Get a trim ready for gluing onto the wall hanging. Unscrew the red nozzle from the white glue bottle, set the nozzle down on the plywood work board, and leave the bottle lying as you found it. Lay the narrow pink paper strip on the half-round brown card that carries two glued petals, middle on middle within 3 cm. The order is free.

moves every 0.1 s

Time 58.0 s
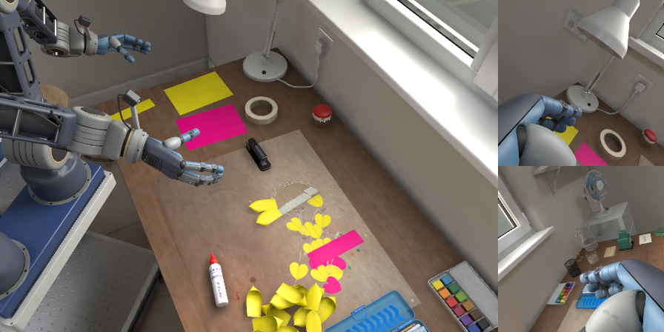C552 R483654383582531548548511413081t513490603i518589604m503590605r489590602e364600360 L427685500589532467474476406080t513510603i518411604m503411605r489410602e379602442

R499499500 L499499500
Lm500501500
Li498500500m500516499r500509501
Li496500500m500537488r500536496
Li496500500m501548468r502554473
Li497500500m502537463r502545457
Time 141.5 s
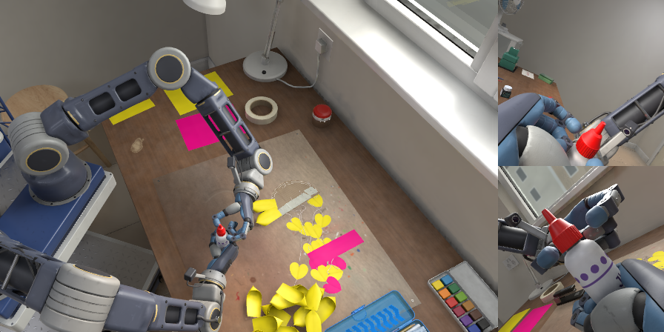C552 R482733385459505591591494542000t511547594i517531564m505529562r492524557e434668318 L487718375421514441442511581021t514484590i514437591m505464563r492466555e456664456

R495499497499485501500 L500499499500518500500
R496499497499485501500 L500499498500518500500
R495499497499484501500 L500499498500518500500
R495499497499484501500 L500499498501518500500
R496498497499485501500 L500499498501516500500
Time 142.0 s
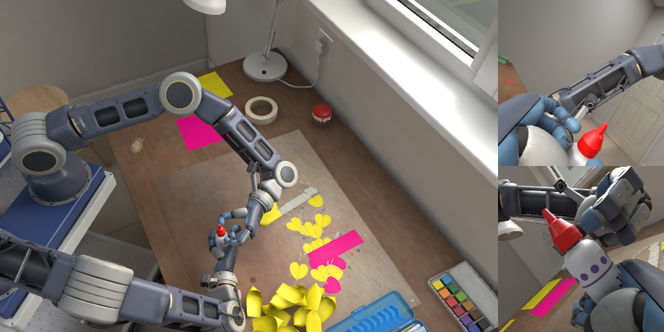C552 R479733382433506574574497567000t511547594i517531564m505529562r492524557e438673324 L487718375405514471473509596021t514484590i514437591m505464563r492466555e463672442

R497499499500491501500 L499499499500510500500
R499499500
hold
R499499500
Lt501495500i501505500
L497499500
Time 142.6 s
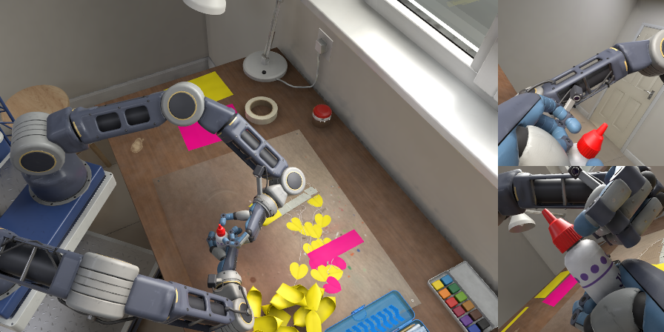C552 R478733382428505569569497572000t511547594i517531564m505529562r492524557e439675326 L487718375403514480481509598020t514483590i514438591m505464563r492466555e464675438

L495500499t500496500i500505500
Lt500498500i500505500
Li501505500
Lt500498500i501505500
Lt500497500i500505500
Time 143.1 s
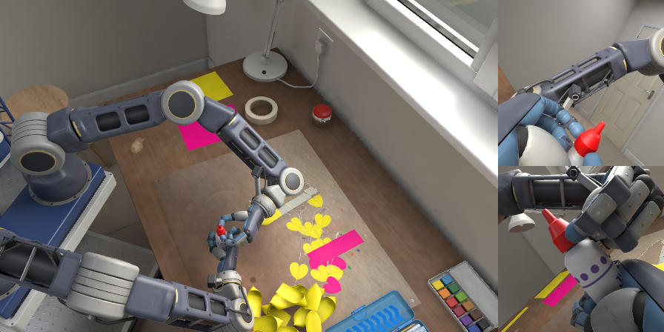C552 R478733382428505569569497572000t511547594i517531564m505529562r492524557e439675326 L486718375403514480481509598011t514479590i515446592m505464563r492466555e464674439

Lt500496500i500503500
Lt500499500i500501500
Lt500498499i501504498m500500499r500500499
Lt501494497i502508496m500500497r500500497
Lt501491496i502510495
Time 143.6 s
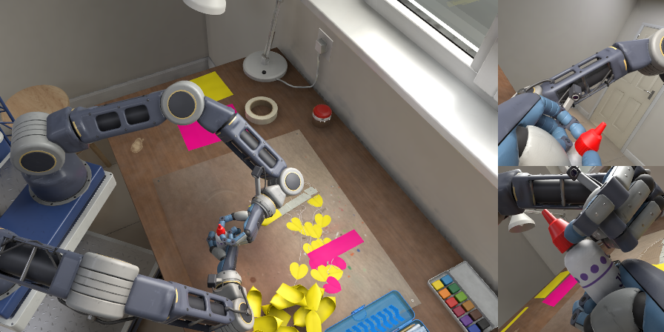C552 R478733382428505569569497572000t511547594i517531564m505529562r492524557e439675326 L486718374403514480481509598008t514476590i515447592m505464561r492466553e464674439

Lm500500497
R499499500500501500500 L499499500500499500500t501491496i502511494m500500497r500500498
R501499501500506499500 L499499501499492500500r500500498
R502499503501513499500 L499498502499485501500m500500497r500500498
R503499504501516498500 L498498502499483502500t500491497r500500498
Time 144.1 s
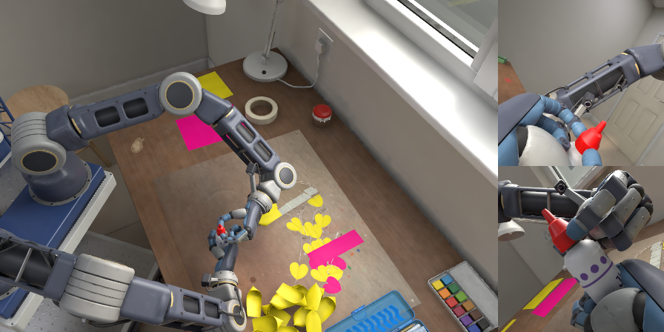C552 R479733383437505578578496563000t511547594i517531564m505529562r493524557e438672324 L486718375407513466467510594007t515476590i517447592m506464557r492466550e463672444

R503499503501516498500 L498498501499482502500
R503499503501516499500 L499499501499482501500m500500498r500500498
R503499502501516499500 L498499501499482501500
R503499502501516499500e492496485 L498499501499482502500
R504499502501516498500 L498498501499482501500m500499498r500499499
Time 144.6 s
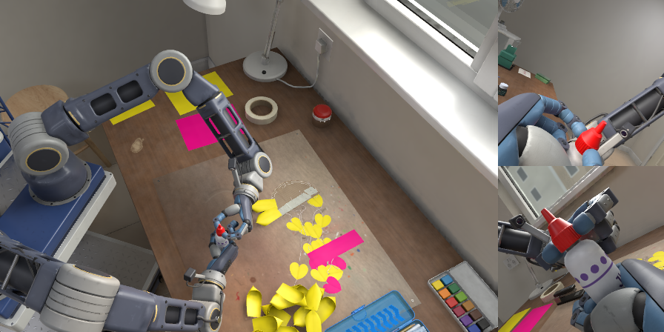C552 R483733385464505593593492536000t511547594i517531564m505529562r492524557e434668317 L486718374424509436437510577007t515476590i517448592m506464554r492466548e456666457

R504499502501516498500 L498498501499482501500
R504499502501516499500 L498499501499482502500
R504499501501516499500 L498499501499482502500
R504499501501516499500 L498498501499482501500i500511494r500499499
R504499501501515499500 L498499501499482501500
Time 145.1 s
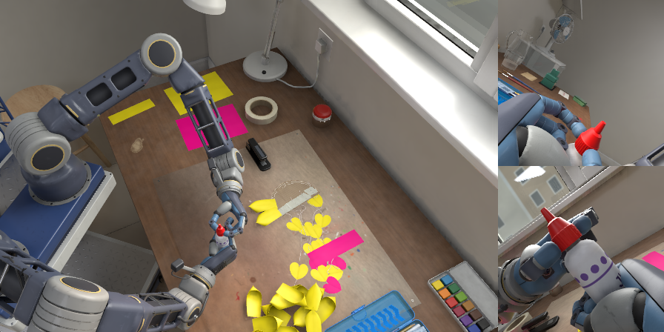C552 R486733386494504600599489506000t511547594i517531564m505529562r492524557e431667312 L486717374450505414414509550008t514476591i516448592m506463553r492464547e449664470

R504499501501515498500 L498499501499482501500
R504498500501516498500 L498499501499482502500
R504498500501516499500 L498499501499483502500
R504498500501516499500 L498499501499483501500
R504498499500516498500 L497499500499482501500
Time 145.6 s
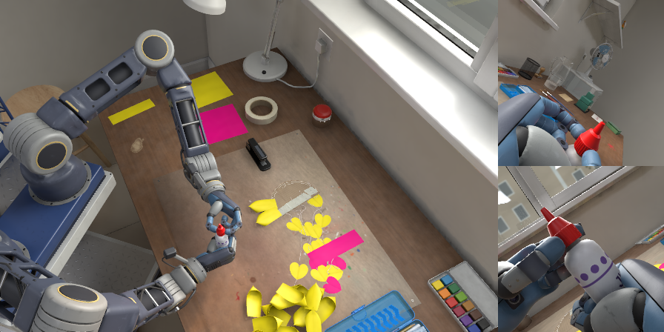C552 R490732386524502597596487476000t511547594i517531564m505529562r492524557e430670309 L487717374481502402402507519008t514476591i515448592m506463553r492464547e441672482

R504498499500516498500 L497499500499482502500
R504498499501516498500 L498499500499482502500
R504499499501516499500 L498500500499482502500e507499492
R504499499501516499500 L498500500499482502500
R503499498501516499500 L498500500499482502500e512501487
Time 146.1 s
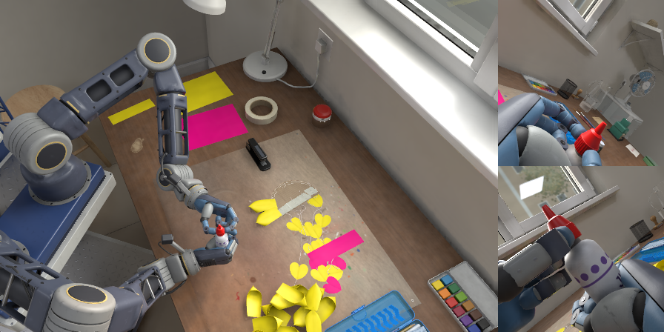C552 R494732384553499585584485448000t511547594i517531564m505529562r492524557e432675311 L487717374515500401401503485008t514476591i515448592m506463553r492464547e442674481

R503498498500515498500 L498499500500482501500
R503498498500515498500 L498499500500482501500e514510485
R503498498501515499500 L498499500499483502500
R501499498501509500500 L498497500499489501500
R500499499500503500500 L499495500
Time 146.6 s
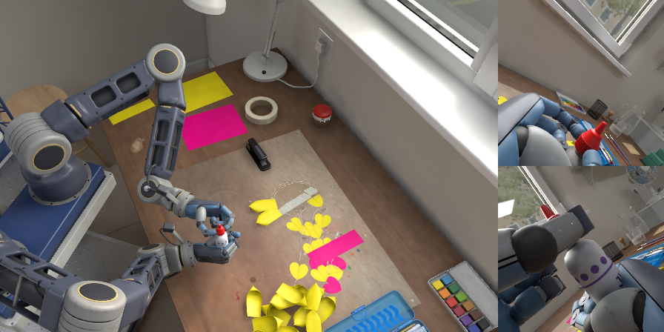C552 R496732383571497571569484430000t511547594i517531564m505529562r492524557e435681314 L487717374541500409409500459008t515476591i515448592m506463553r492464547e449677474

L499492500
L499490501
L498488501e496492504
L498488501
L499492500
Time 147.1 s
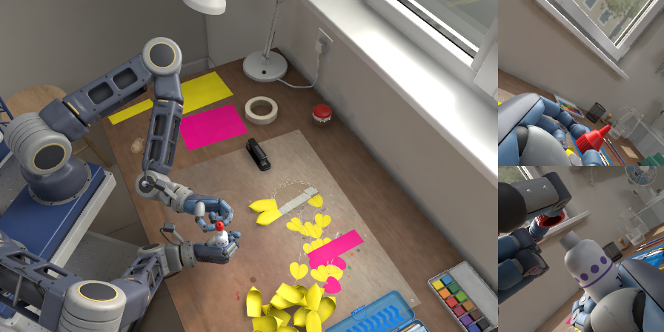C552 R496732383571498571569484430000t511547594i517531564m505529562r492524557e435681315 L487711375541500409409500459008t515476591i515448592m506463553r492464547e447673475

hold
hold
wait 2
L499499501
hold
L499499501
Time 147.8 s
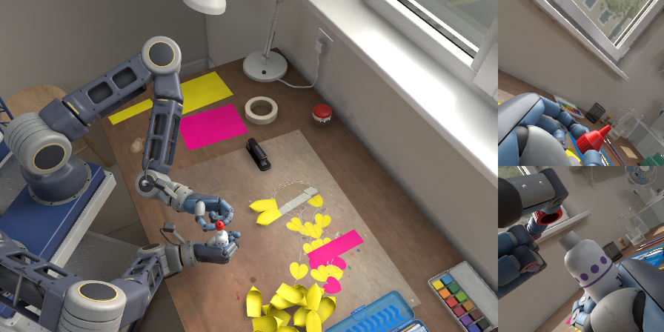C552 R496732383571498571569484430000t511547594i517531564m505529562r492524557e435681315 L487711375541500409409500459008t515476591i515448592m506463553r492464547e447672475

hold
hold
L498495518503501499500
L498492534506503498500e467474528
L498497532510505497500e467475524
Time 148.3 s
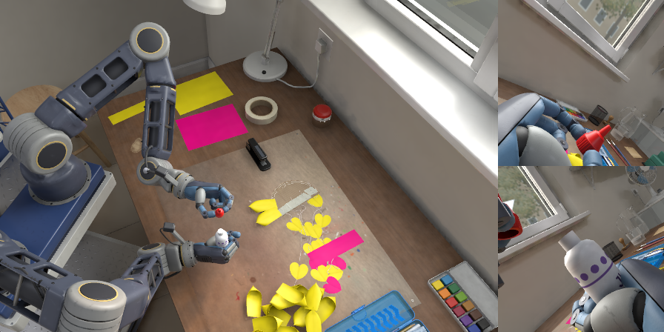C552 R496732383571498571569484430000t511547594i517531564m505529562r492524557e435681315 L487710384538505408408505462008t515476591i515448592m506463553r492464547e440666481

R499499500499500500500 L498504521513507495500e477478513
R497500496493497502500 L499508515515508494500e484481505
R495500492487493504500 L499509513516508495500e486483503
R495500490484492505500 L499509511516508495500
R495501490484492506500 L499509510515508494500
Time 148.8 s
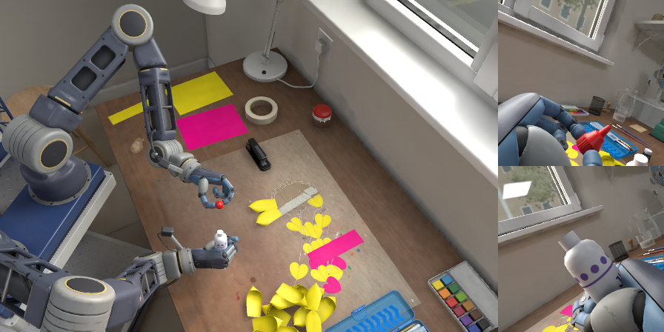C552 R494733380563516576577476441000t511547594i517531564m505529562r492524557e433671313 L486716392526529408405523481008t515476591i515448592m506463553r492464547e430655485

R495501491484493506500 L498510509515508495500
R495501491484493506500 L499510509515508495500e494488498
R494501491484492506500 L499509509515508495500e494490498
R495501490484492505500 L499509509515508495500e495489496
R495501491484492505500 L498510509516508494500e497488495
